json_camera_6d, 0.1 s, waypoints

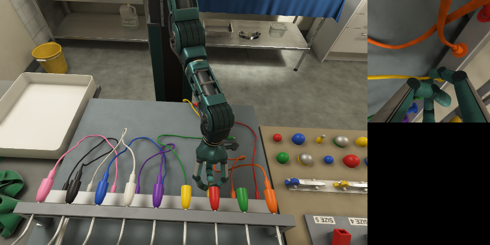R 77 198 638, -5 97 22, -1 22 -98, 16, tips 0 29 106, 8 5 147, -9 5 147. Base. Camera 1526, 3 -61 -79
{"arm": {"position": [0.077, 0.198, 0.638], "rotation": [0.999, 0.049, -0.004, -0.014, 0.219, -0.976], "gripper": 0.016, "thumb": [0.000, 0.029, 0.106], "index": [0.008, 0.005, 0.147], "middle": [-0.009, 0.005, 0.147]}, "base": [0.000, 0.000, 0.000]}

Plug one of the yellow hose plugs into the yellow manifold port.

{"arm": {"position": [0.077, 0.198, 0.635], "rotation": [0.999, 0.049, -0.005, -0.015, 0.212, -0.977], "gripper": 0.020, "thumb": [0.000, 0.029, 0.107], "index": [-0.011, -0.007, 0.132], "middle": [0.011, -0.007, 0.133]}, "base": [-0.001, 0.000, 0.001]}
